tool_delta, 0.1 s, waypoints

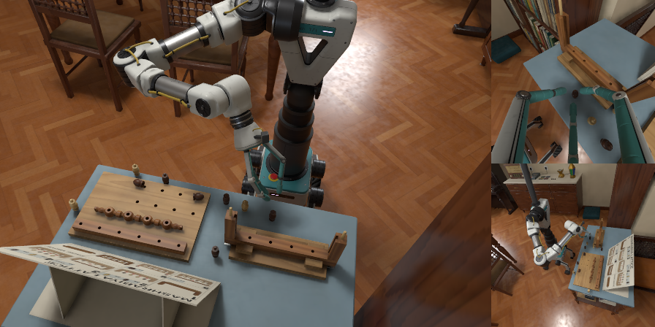R 107 854 597, 39 77 -50, -92 32 -23, 32, tips 0 -22 200, 19 11 200, -19 11 200. Base. Camera 1758, 4 77 63, 100 -5 0

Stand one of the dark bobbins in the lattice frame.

R479519553500500500499t500500500i501500500m500500500 B500500500
